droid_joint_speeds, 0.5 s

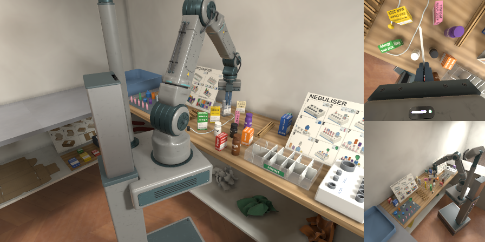R joints -29 23 -2 111 1 46 -27, 473 213 1003, 1 0 -100, 80 -60 0, 2. Torso joints 555. Base. Camera -185 -644 1450, 37 81 -46, 91 -42 -2

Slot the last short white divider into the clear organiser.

[0.37, -0.06, -0.17, 0.27, 0.10, -0.20, -0.08, 1.00, 0.000, 0.000, 0.000, 0.000]
